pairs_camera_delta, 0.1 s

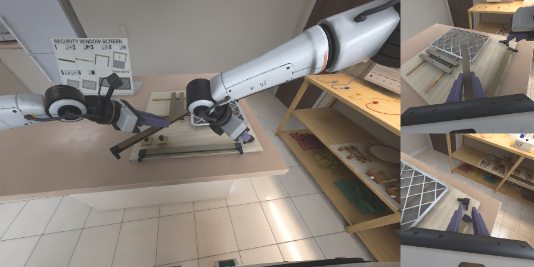R 152 3 477, 59 30 75, 48 62 -62, 28. L -136 -43 495, 56 8 83, 69 51 -51, 23. Base. Head -5 45. Camera 1315, 0 -71 -71

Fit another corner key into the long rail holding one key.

R: position x=+6 y=+4 z=+8 rotation rx=+0.0 ry=-0.1 rz=-0.1 | L: position x=+0 y=+0 z=+0 grip=-23 | base forward=+0 left=+0 turn_left=+0.0 | head pan=+0.2 tilt=+0.0
